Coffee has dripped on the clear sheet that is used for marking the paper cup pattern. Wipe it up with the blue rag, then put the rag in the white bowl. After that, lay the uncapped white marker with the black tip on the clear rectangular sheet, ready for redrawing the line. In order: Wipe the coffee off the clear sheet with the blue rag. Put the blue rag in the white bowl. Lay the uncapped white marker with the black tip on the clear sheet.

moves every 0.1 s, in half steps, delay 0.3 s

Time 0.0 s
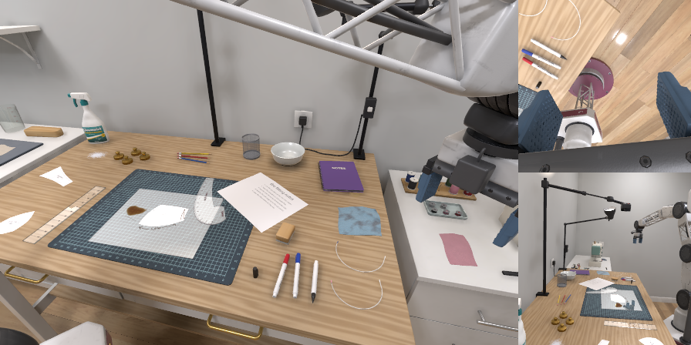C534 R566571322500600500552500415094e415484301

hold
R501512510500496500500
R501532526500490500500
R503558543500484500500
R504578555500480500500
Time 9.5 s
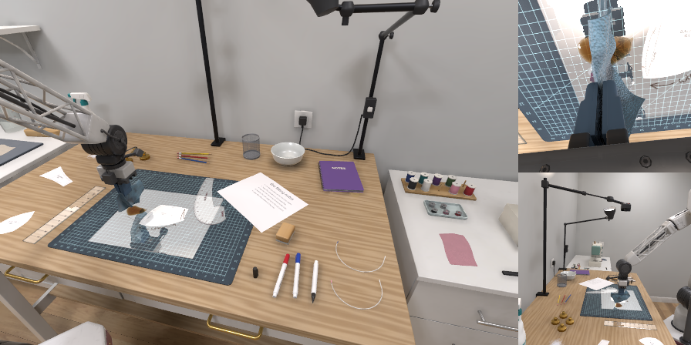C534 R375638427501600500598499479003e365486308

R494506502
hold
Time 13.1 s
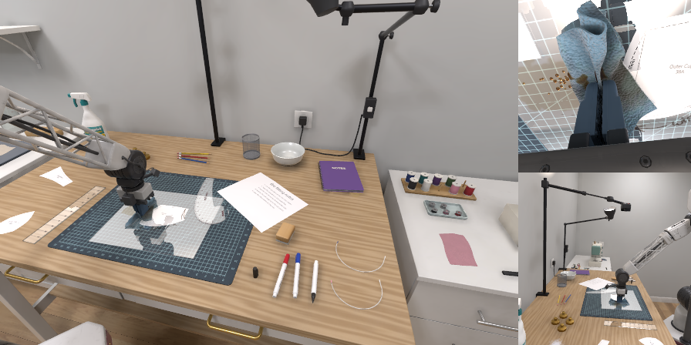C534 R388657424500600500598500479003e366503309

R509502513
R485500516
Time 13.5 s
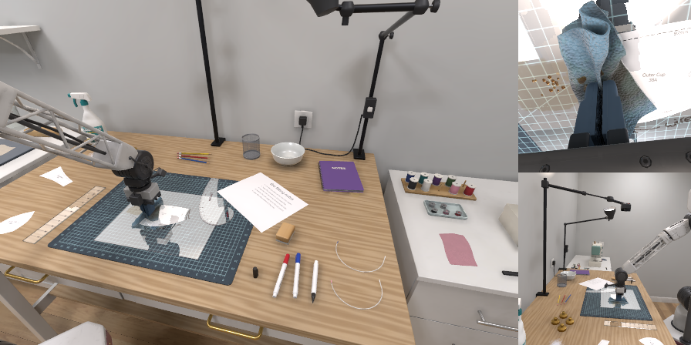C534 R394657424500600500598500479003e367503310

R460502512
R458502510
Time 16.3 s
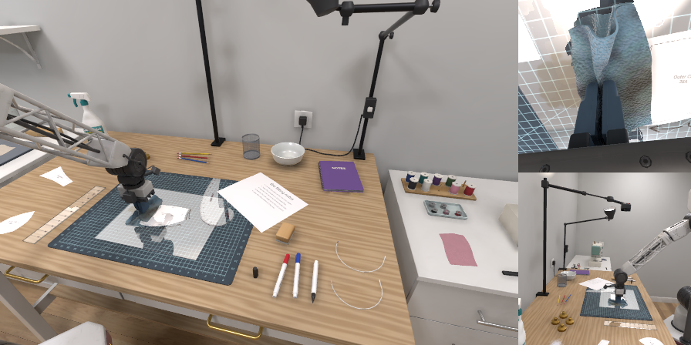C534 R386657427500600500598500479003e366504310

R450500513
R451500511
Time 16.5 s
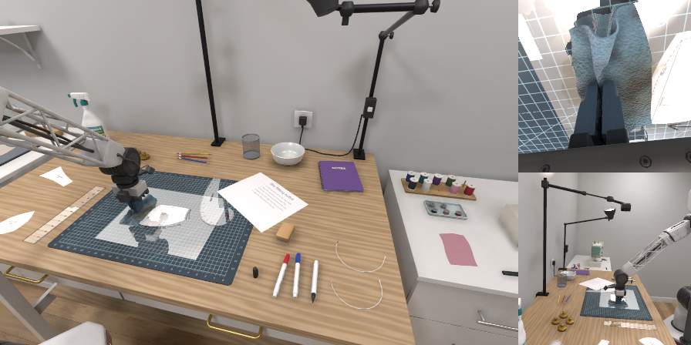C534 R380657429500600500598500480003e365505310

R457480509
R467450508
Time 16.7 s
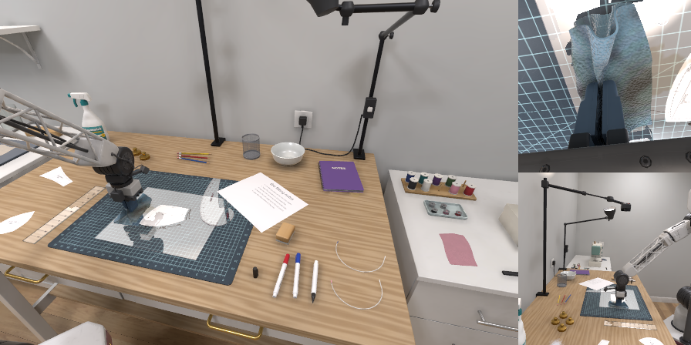C534 R375657430500600500598500479003e365505311

R478434506
R486440502
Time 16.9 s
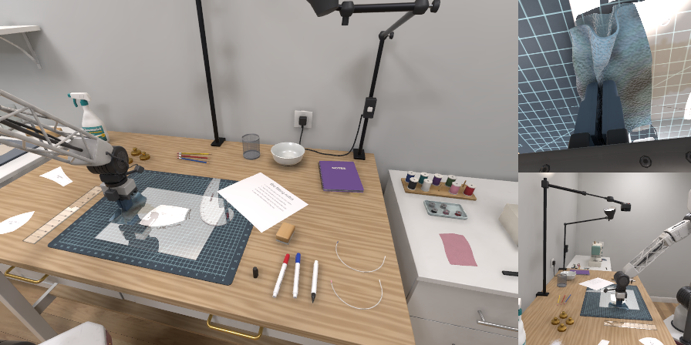C534 R370656431500600500598500479003e364505312

R493460501
R499480501
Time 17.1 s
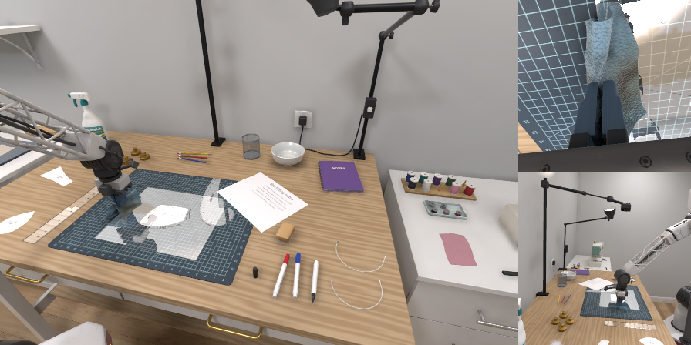C534 R367650432500600500598500479003e363504309

R500496500
hold
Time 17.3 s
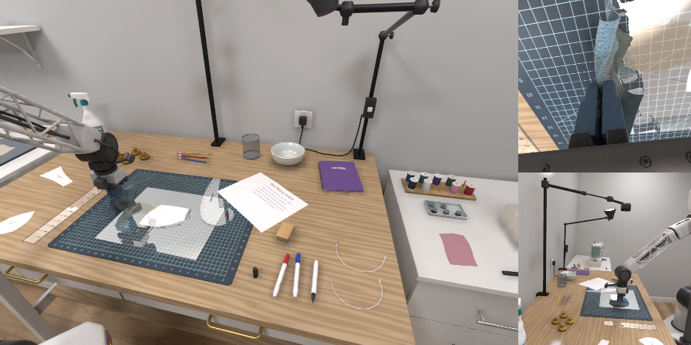C534 R365644432500600500598500479003e363502306

hold
hold
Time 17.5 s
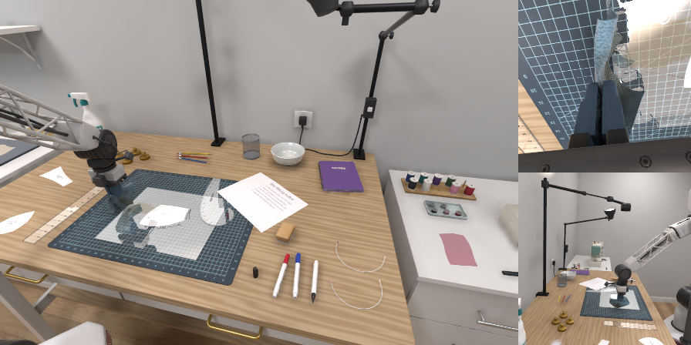C534 R365643432500600500598500479003e363502305

hold
hold
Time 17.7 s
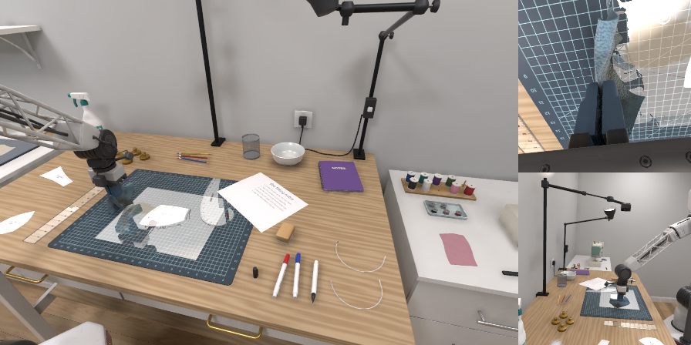C534 R365643432500600500598500479003e363502305

hold
hold
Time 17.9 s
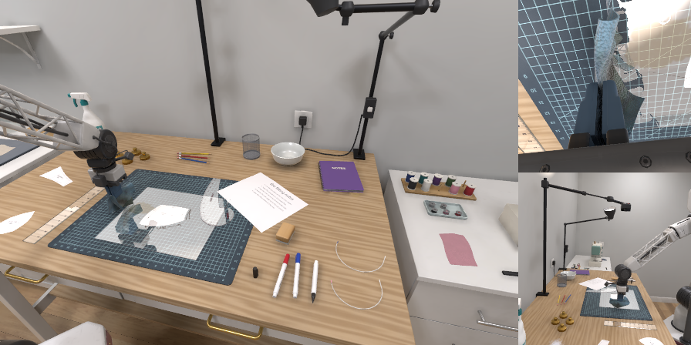C534 R365643432500600500598500479003e363502305

hold
hold
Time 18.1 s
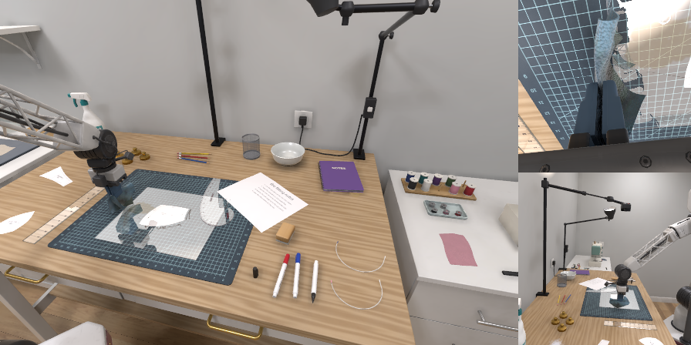C534 R365643432500600500598500479003e363502305

hold
hold
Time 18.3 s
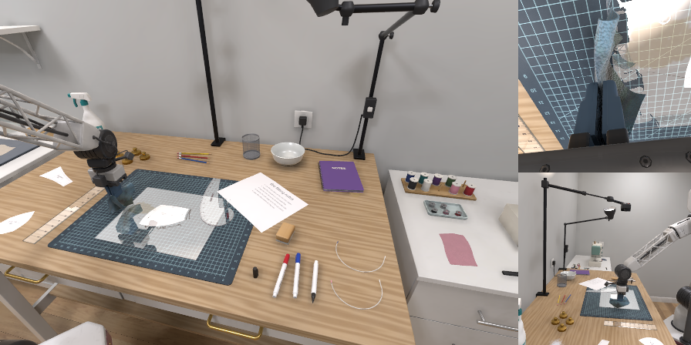C534 R365643432500600500598500479003e363502305

hold
hold
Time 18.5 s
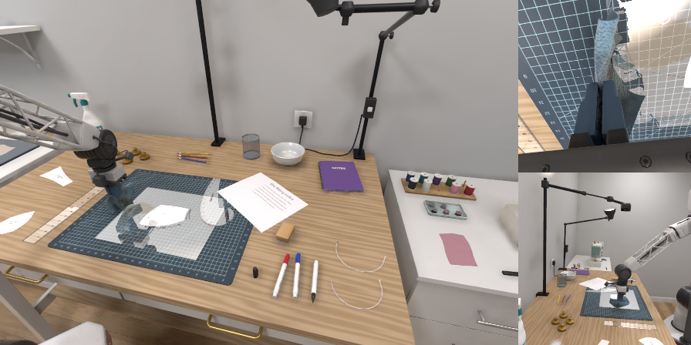C534 R365643432500600500598500479003e363502305

R518486508
R539472519
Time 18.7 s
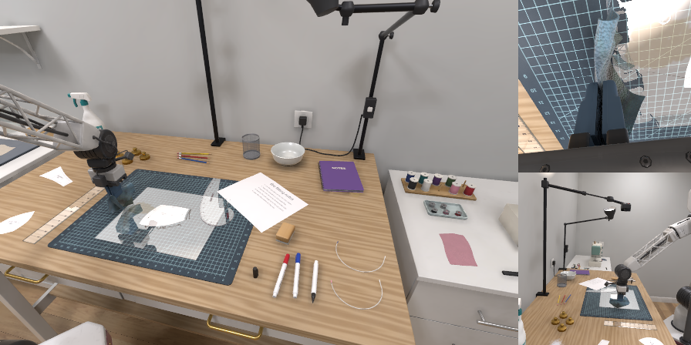C534 R365643432500600500598500479003e363502305

R561456529
R577450538e508498512
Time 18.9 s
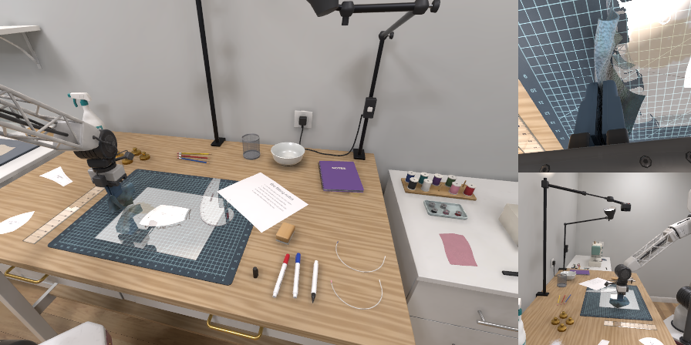C534 R366643432500600500598500480003e363502305

R590454543
R594464545
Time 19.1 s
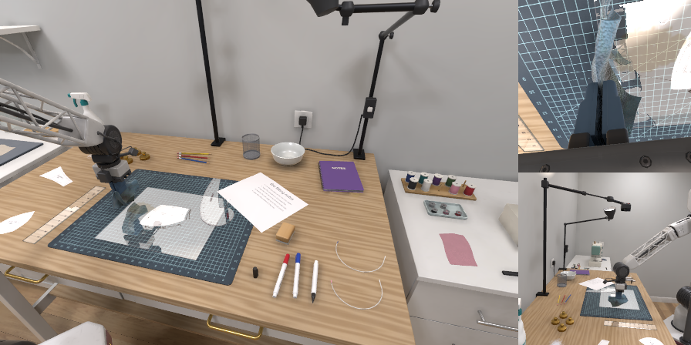C534 R371639434500600500598500480003e364501305

R598478547
R601488547
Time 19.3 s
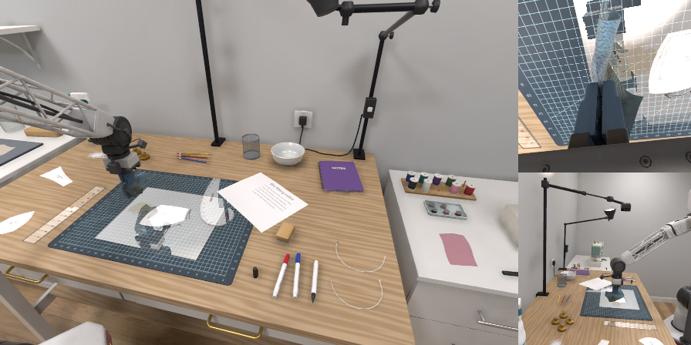C534 R379633439500600500598500480003e364501306

R602496548
R602500548
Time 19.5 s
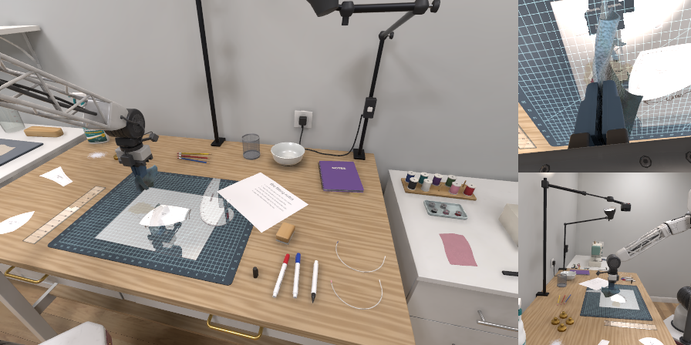C534 R389630444500600500598500480003e366500310

R602502548
R602500548
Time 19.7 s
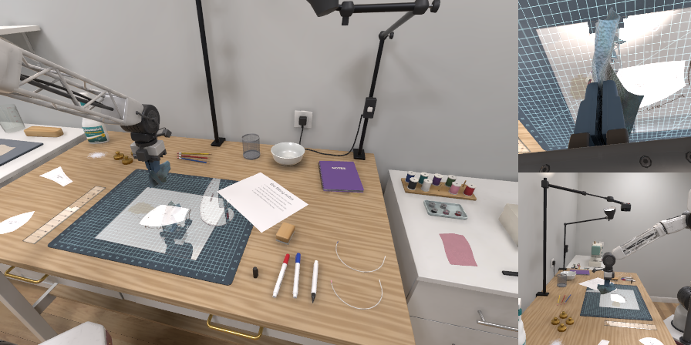C534 R400629449500600500598500479003e368500316

R601500550e538520557
R601500550
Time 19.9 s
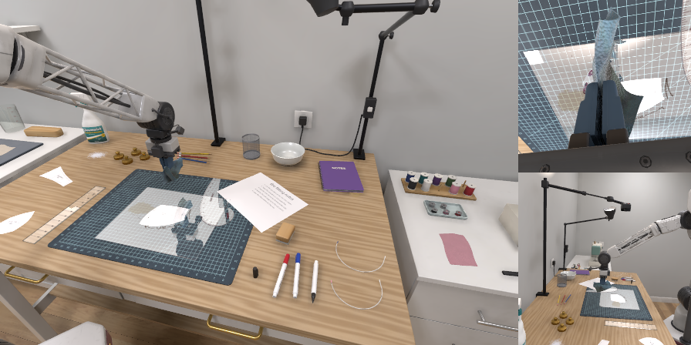C534 R411629454500600500598500480003e371501322

R601502547
R601500547
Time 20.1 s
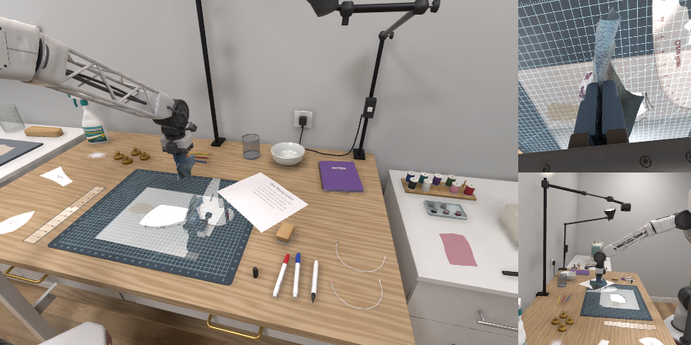C534 R421629460500600500598500480003e375502329

R602502548
R601502550
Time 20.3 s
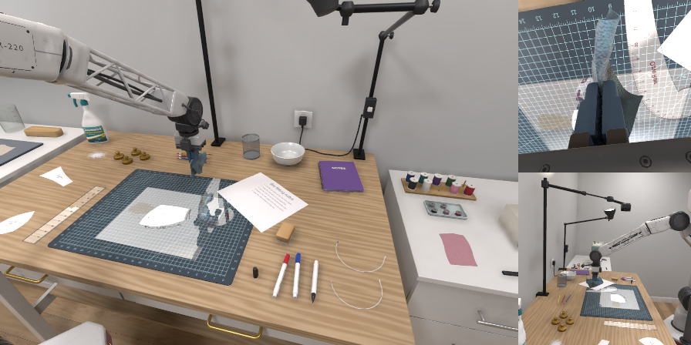C534 R432629465500600500598500480003e379505335

R601500550
R601500547
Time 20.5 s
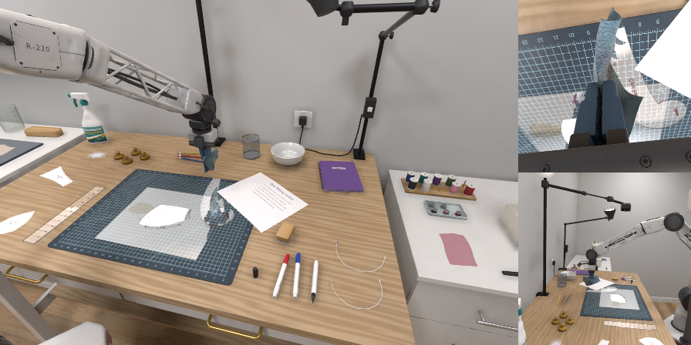C534 R443629470500600500598500480003e384507342

R601500547
R602500548
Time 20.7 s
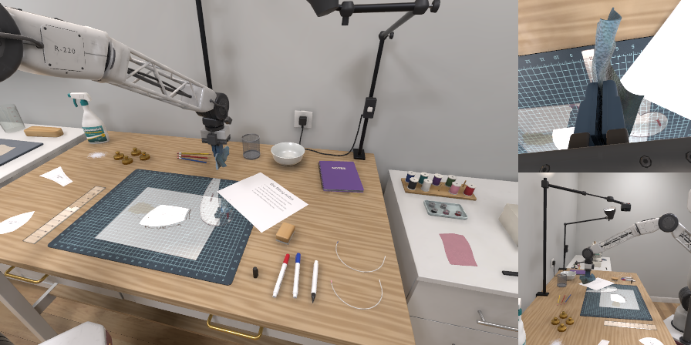C534 R453629475500600500598500480003e390509349

R601500550
R602500548e557542551
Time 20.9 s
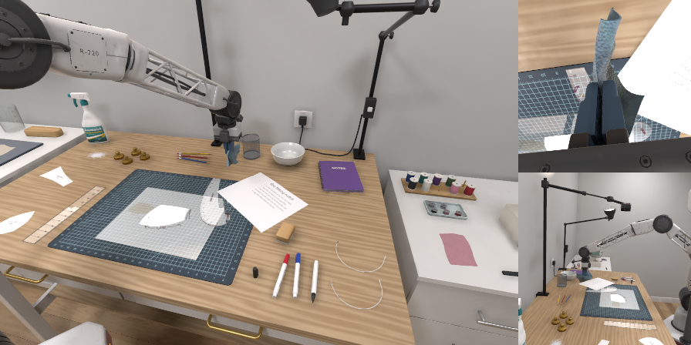C534 R464629481500600500598500480003e395512355

R599502548e558546550
R601500547
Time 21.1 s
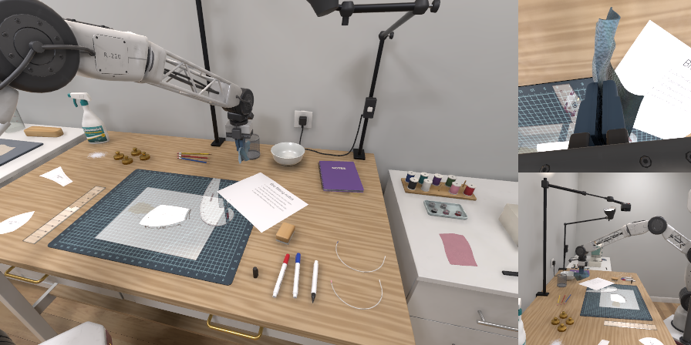C534 R475629486500600500598500480003e401515361

R599500548
R602502548
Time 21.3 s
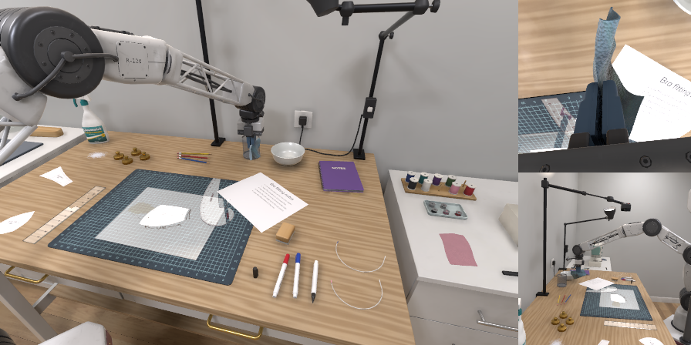C534 R485629491500600500598500480003e407519367

R599502548
R594500545
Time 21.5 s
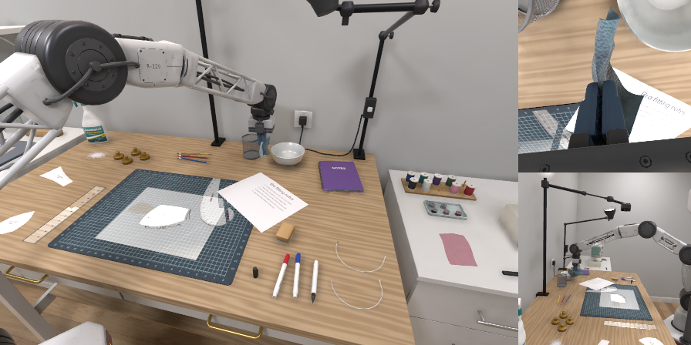C534 R496629496500600500598500479003e414524372

R574500535
R552500526
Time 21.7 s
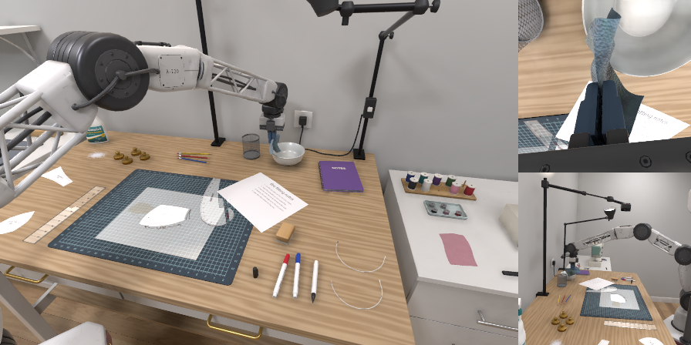C534 R506629502500600500598500480003e421529378

R526500514
hold
